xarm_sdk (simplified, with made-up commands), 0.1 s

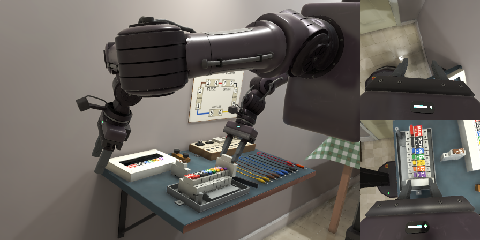R 391 -74 112, 0 46 -89, 100 0 0, 43. L 446 405 157, 30 14 -94, 90 -36 23, 63. Base. Camera -228 791 458, 70 -68 -22, -67 -73 12
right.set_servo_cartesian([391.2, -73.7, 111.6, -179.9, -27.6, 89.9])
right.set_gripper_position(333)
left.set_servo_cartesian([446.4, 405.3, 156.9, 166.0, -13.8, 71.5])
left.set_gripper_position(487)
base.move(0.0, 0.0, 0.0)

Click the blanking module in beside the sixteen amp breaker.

right.set_servo_cartesian([391.7, -71.9, 87.0, -180.2, -27.7, 89.9])
right.set_gripper_position(235)
left.set_servo_cartesian([446.6, 405.1, 156.9, 166.0, -13.8, 71.5])
